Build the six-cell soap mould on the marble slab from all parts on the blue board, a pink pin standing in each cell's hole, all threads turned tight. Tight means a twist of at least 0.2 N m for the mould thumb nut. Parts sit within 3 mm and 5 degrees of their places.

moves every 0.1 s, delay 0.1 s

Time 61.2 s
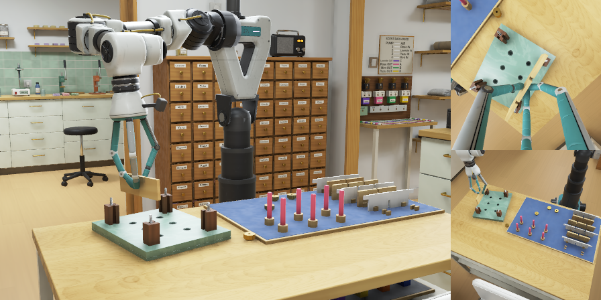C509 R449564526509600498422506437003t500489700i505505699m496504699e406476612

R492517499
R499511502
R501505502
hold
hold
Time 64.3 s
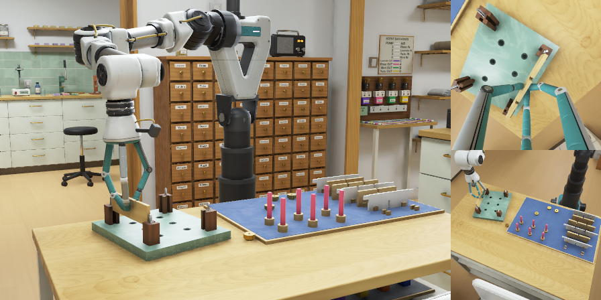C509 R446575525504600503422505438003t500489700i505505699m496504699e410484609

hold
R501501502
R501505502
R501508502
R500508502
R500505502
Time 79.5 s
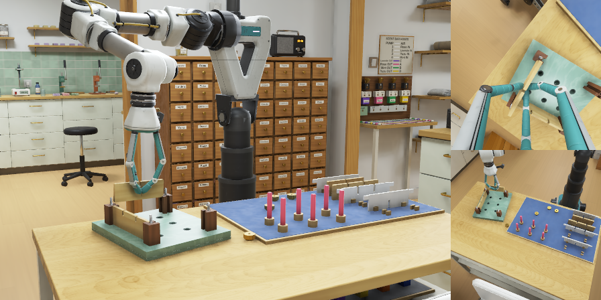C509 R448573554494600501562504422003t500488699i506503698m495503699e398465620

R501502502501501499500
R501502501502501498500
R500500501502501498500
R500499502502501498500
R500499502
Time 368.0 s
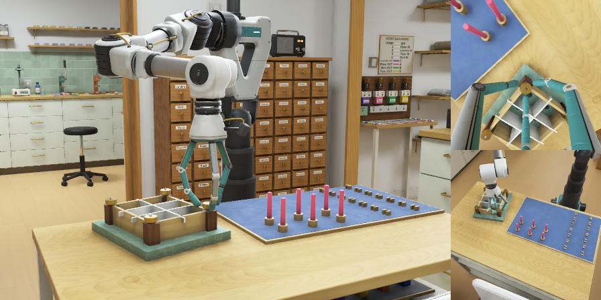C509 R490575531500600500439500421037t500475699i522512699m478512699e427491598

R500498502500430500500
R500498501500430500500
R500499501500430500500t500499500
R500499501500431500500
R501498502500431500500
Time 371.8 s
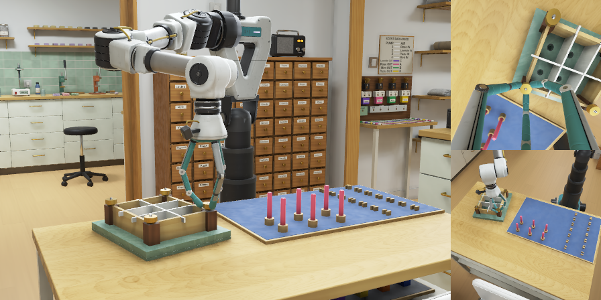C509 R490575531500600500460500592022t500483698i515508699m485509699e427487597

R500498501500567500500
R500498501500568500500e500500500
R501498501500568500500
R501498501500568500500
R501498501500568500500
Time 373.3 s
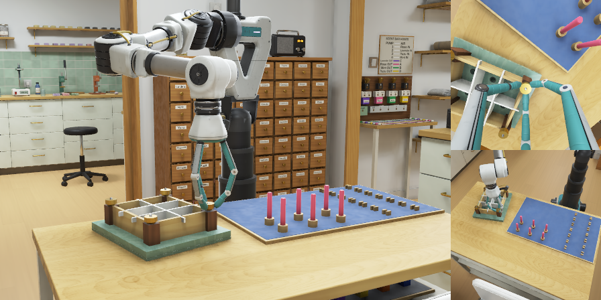C509 R490576531500600500545500411022t500482699i515508699m485508699e427490598

R500499501500568500500
R500498502500568500500
R500499502500568500500
R500499502500568500500
R501499501500568500500e501502500
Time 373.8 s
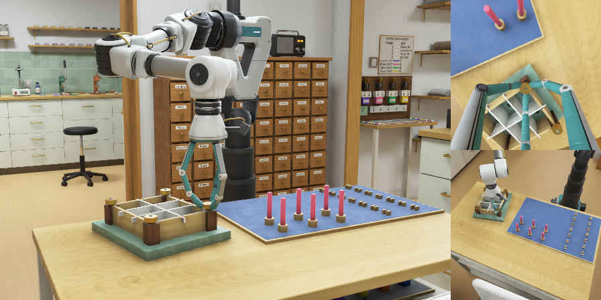C509 R490576531500600500447500415022t500482699i515508699m485508699e427491598

R501499501500568500500
R501498501500568500500
R501498502500565500500
R501499502500546500500
hold
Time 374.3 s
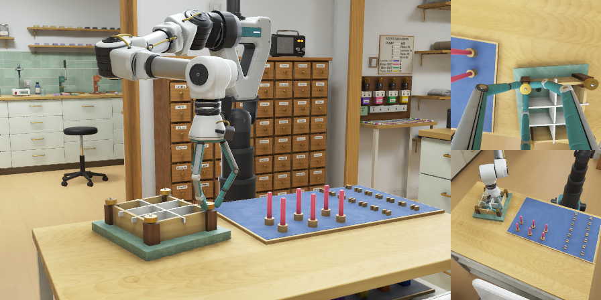C509 R490576531500600500400500500022t500482699i514508699m485508699e427492598

hold
hold
hold
R501498501499496500500t500505498i492496497m508495497
R501498501499493500500t500499500i500500501m500500501
R500498501500491500500i501500500m499500500
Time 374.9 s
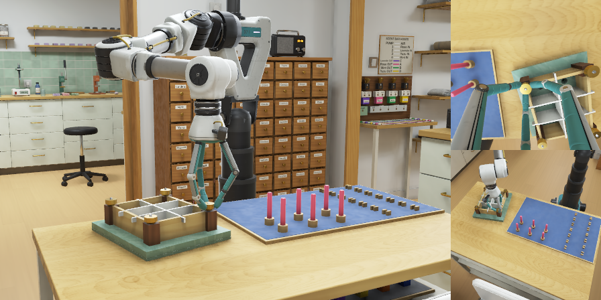C509 R490576531500600500401500510022t500483698i515509699m485508699e427493598

R500499502500487500500t500498500i502500500m499500500
R500499501500471500500t500498500i502500499m499501499
R500499502500452500500t500497500i502501500m498501500
R500498501500438500500t500496501i505502500m496503500e500495499
R500498501500433500500t500496500i504503500
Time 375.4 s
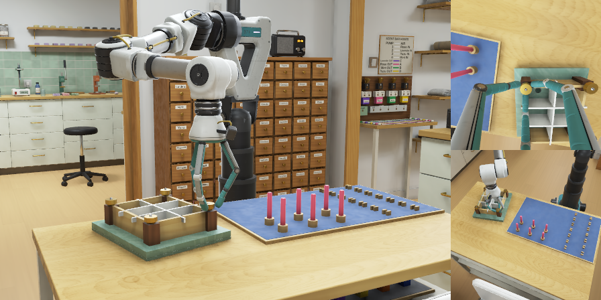C509 R490576531500600500403500476028t500479698i517510699m482509699e427492598

R500498501500432500500t500497500i503502500
R500498502500431500500t500498500m499501500
R500498501500431500500t500499501
R500498501500431500500
R500499501500432500500
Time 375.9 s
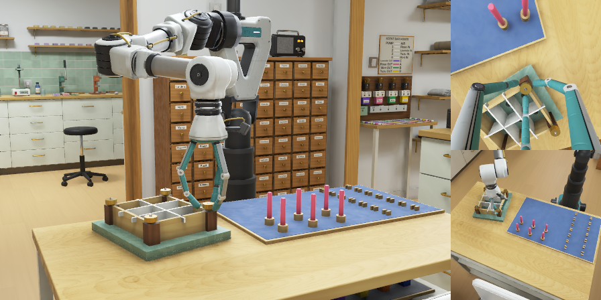C509 R490576531500600500470500405037t500475699i521512699m478512699e427491598

R500499502500432500500e500495499
R500498502500431500500
R500498502500431500500
R501498501500431500500
R501499501500432500500
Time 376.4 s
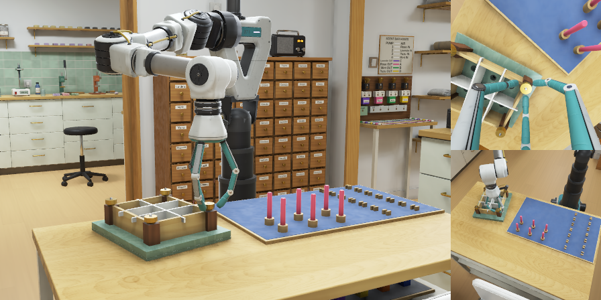C509 R490576531500600500567500426037t500475700i521512699m478512699e427489597

R501499501500432500500
R500499502500432500500
R500498502500431500500e500495499
R500498502500431500500
R500498501500431500500
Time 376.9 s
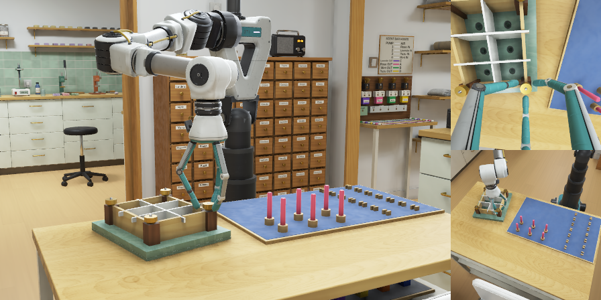C509 R490576531500600500598500520037t500475700i521512699m478512699e427489597

R500499502500432500500
R500498501499432500500
R501498501499431500500
R500498501500431500500
R501498502500431500500
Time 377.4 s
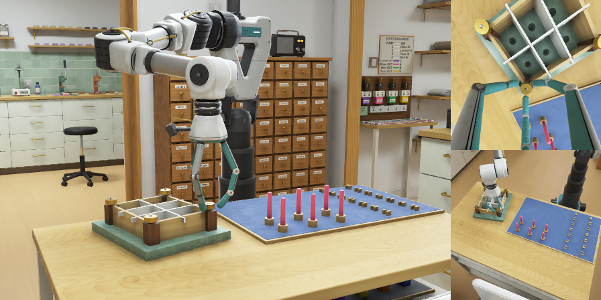C509 R490576531500600500532500595037t500475700i521512699m478512699e427488597

R500498502500432500500e500495499
R500498502500435500500
R500498501500455500500
R500499501500477500500
hold
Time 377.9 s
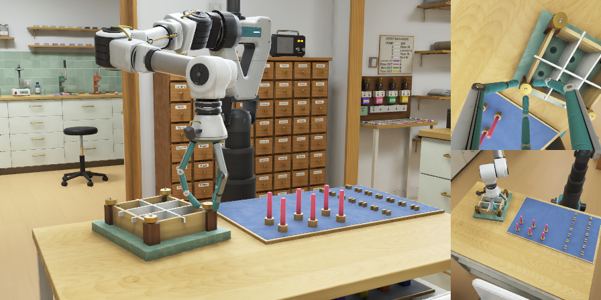C509 R490576531500600500440500580037t500475700i521512699m478512699e427486597

hold
hold
Rt500503500i499499500m502499500
Rt500509500i494496500m507496500
Rt500502500i499499500m502499500
Rt500506498i492496498m508496498
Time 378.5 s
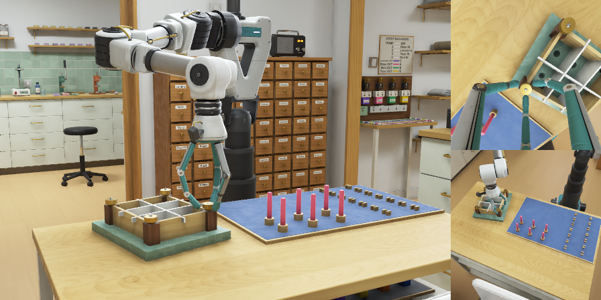C509 R490576531500600500435500576032t500478700i520511699m480511699e427486597

Rt500504500i498499501m503499500
Ri497499501m499501501
Rt500501499i498499499m504498499
Rt500506497i490494496m511494496
R500499502500501500500t500507497i489494495m513492495
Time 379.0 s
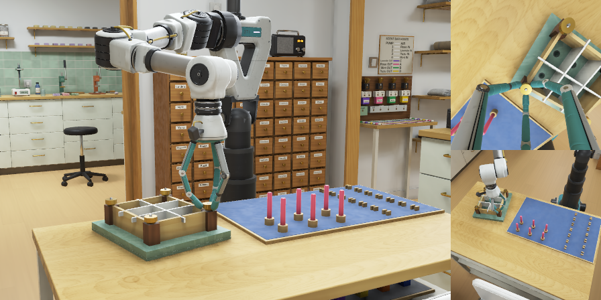C509 R490576531500600500435500576025t500482699i516509699m483510699e427486597

R500498502500509500500m512494496
R500498502500521500500t500507498
R500498502500539500500t500508498
R500498502500554500500m511493496
R500498501500564500500i488496496
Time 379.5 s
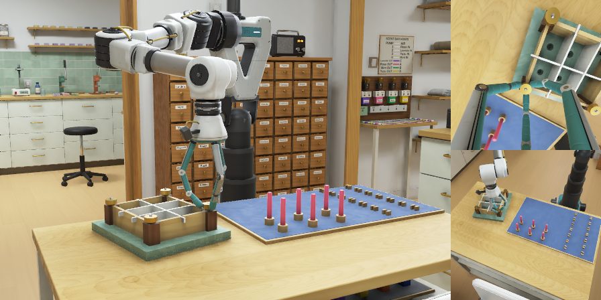C509 R490576531500600500461500592023t500482699i516508698m485510699e427486597

R500498501500567500500m511492496
R500498501500568500500t500509497i487495496m512491495
R500498502500568500500t500510497i485494495m514490495e501502500
R501498502500568500500t500511496i484493494m515490494
R501498502500568500500
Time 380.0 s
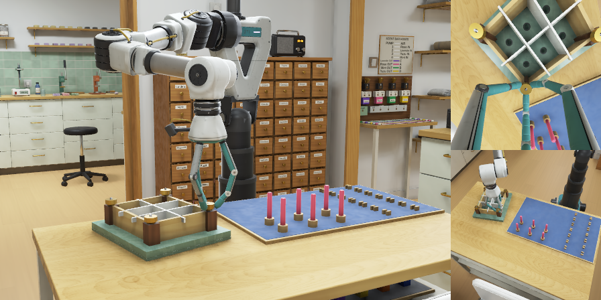C509 R490576531501600500558499582022t500483698i515508698m485509699e427488597

R501498501500568501500
R501498501500568500500e502502499
R501498501500568500500
R500498502500568500500
R500498501500568500500i483494494m513489494
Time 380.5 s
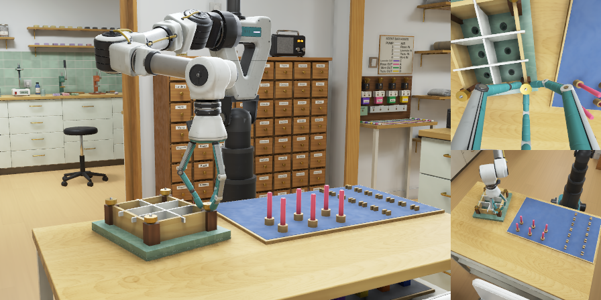C509 R490576531500600500600500492022t500483698i516508698m485509699e427488597

R500498501500568500500
R500498501500569500500e501502500
R500498501500569500500
R500498501500568500500
R500498501500568500500
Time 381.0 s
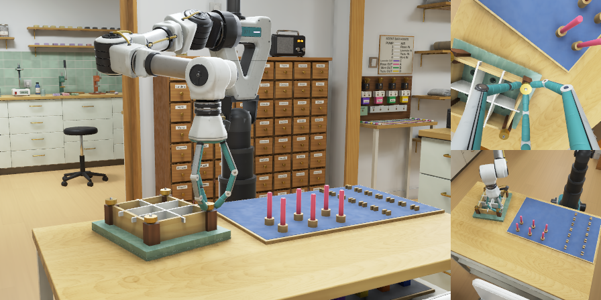C509 R490576531500600500544500410022t500483698i515508698m485508698e427490598

R500498501500568500500
R500498501500568500500e501502500
R500498501500568500500
R500498502500568500500
R500498502500568500500
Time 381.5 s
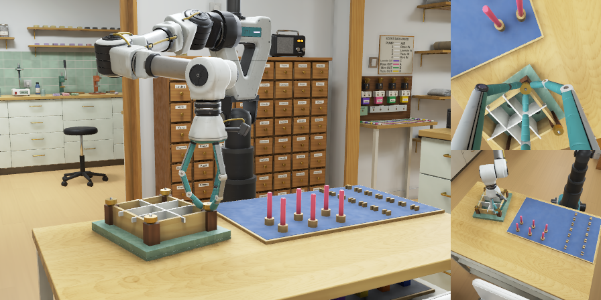C509 R490576531500600500446500416022t500483698i515508698m485508698e427491598

R500498502500568500500
R500498502500568500500e501502500
R500498502500565500500
R500498502500546500500
hold
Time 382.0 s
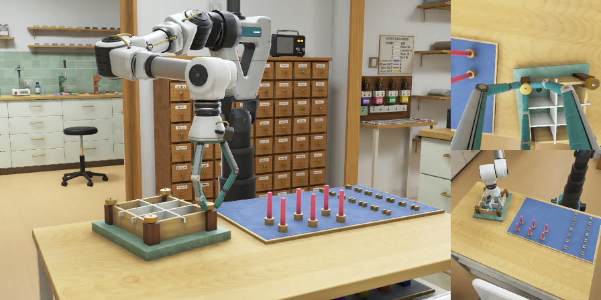C509 R490576531500600500400500501022t500483698i515509698m484508698e427492598

hold
hold
hold
R500498502500496500500t500505499i492496498m507495498
R500498502500493500500t500501500i500500501m500500501
R500498502500491500500t500499500i501500500m499500500
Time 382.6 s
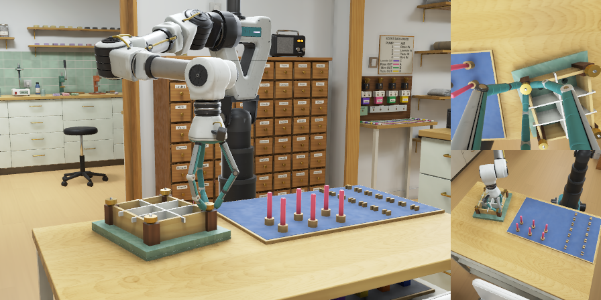C509 R490576531500600500401500512022t500483698i515509698m484508699e427492598

R500498502500487500500t500499499i501501499m499501499
R500499501500471500500t500498499i501501499m499501499
R500498501499451500500t500498500i502501500m498502500
R501498501499438500500t500497500i502501500m497501500
R501498501499433500500t500497501i503501501m497502501
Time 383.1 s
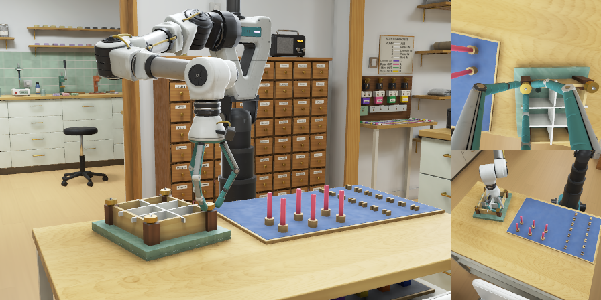C509 R490576531500600500403500478028t500479698i517510698m482510698e427492598

R500498501500432500500t500497501i503502501e502497498
R500498501500431500500m498502501
R500498501500431500500
R500499502500431500500t500499500
R500499502499431500500i501500500e501497498
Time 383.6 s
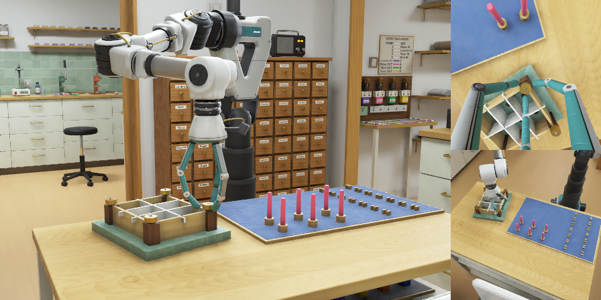C509 R490576531500600500469500405036t500476699i521512699m479512700e427491598

R501498502499431500500
R500498501499431500500
R501498501500431500500
R500499501500431501500
R501499502500432500500e502497498
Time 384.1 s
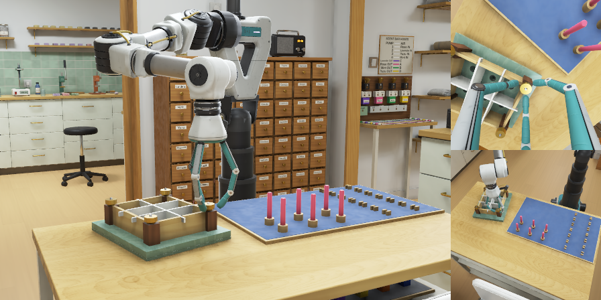C509 R490576531500600500567500426037t500475699i522512699m478512700e427490598

R500498502500432500500
R500498502500432500500
R500499502500431500500
R501498501499431500500
R501498501499431500500
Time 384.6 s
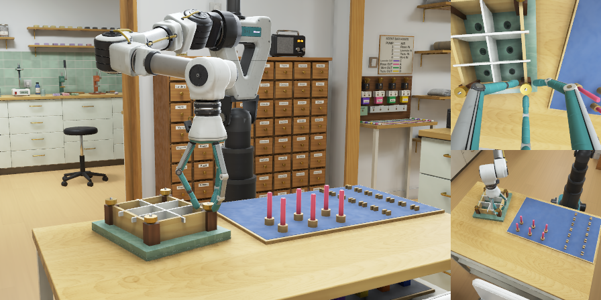C509 R490576531500600500598500520037t500475699i522512699m478512700e427488597

R500498501499431500500e500496499
R500498502500431500500
R500498501500431500500
R500498501500431500500
R500499501499431500500
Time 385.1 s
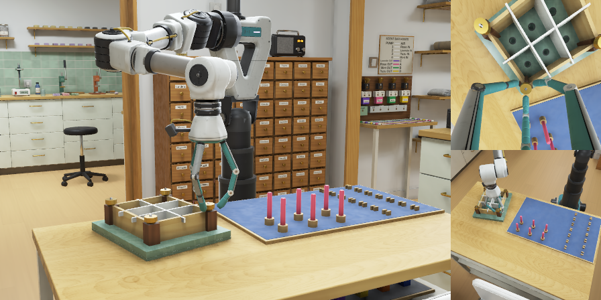C509 R490576531500600500532500595037t500475699i522512699m478512700e427487597

R500499502499432500500
R500499502499435500500
R500498502500455500500
R500498501500477500500
R501498501500493500500
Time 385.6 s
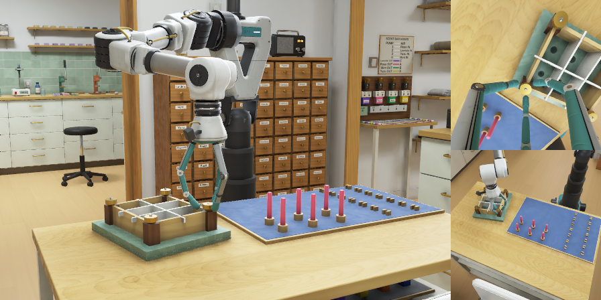C509 R490576531500600500440500580037t500475699i522512699m478512700e427487597

hold
hold
Rt500502500i498499500m503499500
Rt500507500i493496500m507496500
Rt500500501i499499500m502499500
Rt500505499i493496498m507496498
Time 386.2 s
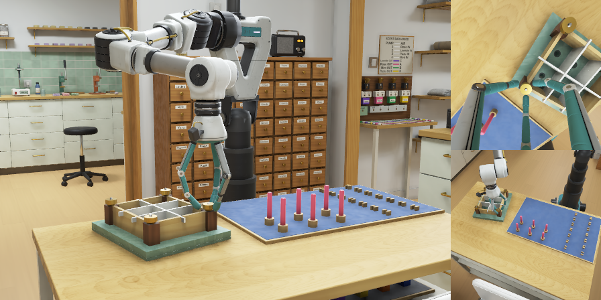C509 R490576531500600500435500576032t500478699i519511699m481511700e427487597

Rt500510497i487493496m513492495
Rt500515496i482490494m518489494
Rm517490494
hold
R500498501500502500500
R500498501500510500500
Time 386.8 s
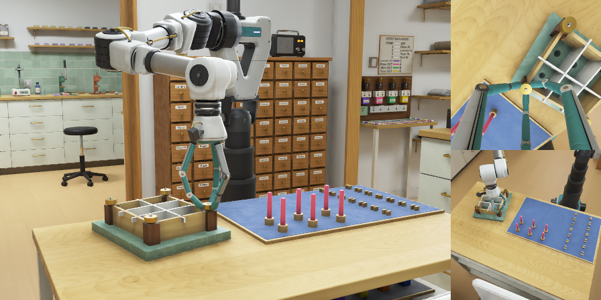C509 R490576531500600500435500576022t500483698i515508698m485509699e427487597

R500498501500521500500e501498499
R500498501500539500500
R500498501500554500500
R500498502500564500500
R500498502500567500500
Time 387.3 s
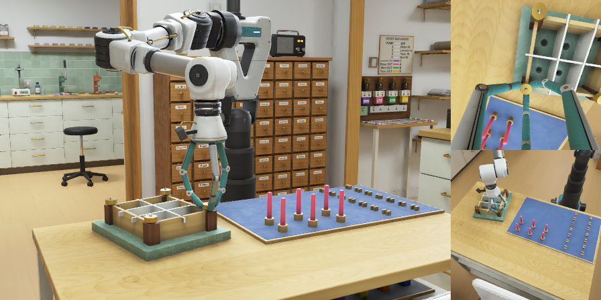C509 R490576531500600500479500598022t500483698i515508699m486509699e427487597

R500498502500568500500i483492494
R500498501500568501500e502500499
R500498501500568501500
R500498501500568500500
R500498502500568500500
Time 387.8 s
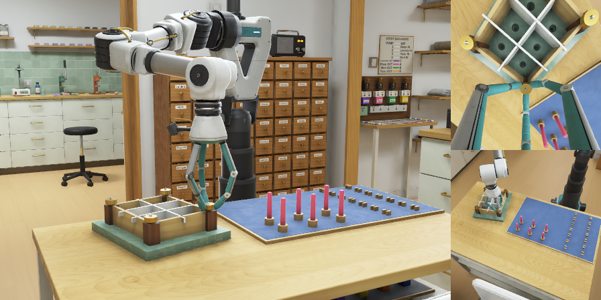C509 R490576531500600500573500568022t500483698i515508699m486509699e427487597

R500498502500568500500
R500498502500568500500
R500498502500568500500i483493494
R500498502500568500500
R500499501500569500500e503503499
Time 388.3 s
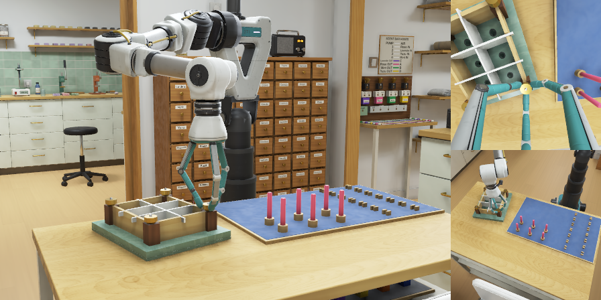C509 R490576531500600500596500472022t500483698i515508699m486509699e427489598

R501498501500569500500
R501498501500568500500
R500498501500568500500
R500498501500568500500
R500498502500568500500e500501500
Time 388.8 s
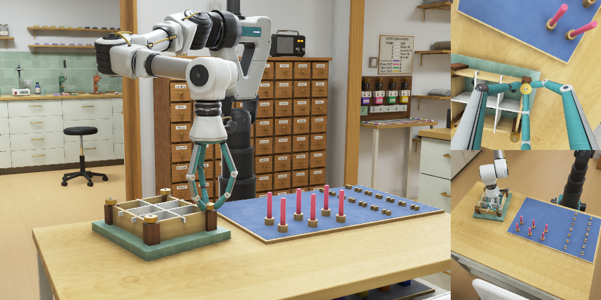C509 R490576531500600500525500403022t500483698i515508698m485509699e427490598

R500498502500568500500
R500498501499568500500
R500498501499568500500
R500498501500568500500
R500498501500568500500
